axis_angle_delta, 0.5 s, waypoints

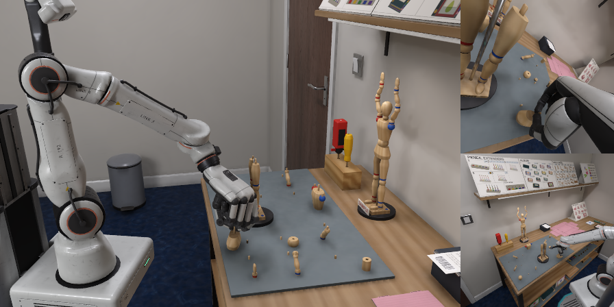R 449 126 60, -5 -17 -98, 95 -31 0, 0, tips 25 54 154, 27 76 157, 9 61 95, -14 58 85, -30 58 77. Camera 626 -925 697, -16 92 -35, 99 16 -3

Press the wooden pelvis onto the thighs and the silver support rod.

position: 0.0 0.0 2.3; gripper: 0.1; thumb: 0.0 0.3 -0.1; index: 0.0 -0.3 -0.2; middle: 0.0 0.2 -0.5; ring: -0.1 0.2 -0.5; little: 0.0 0.1 -0.3
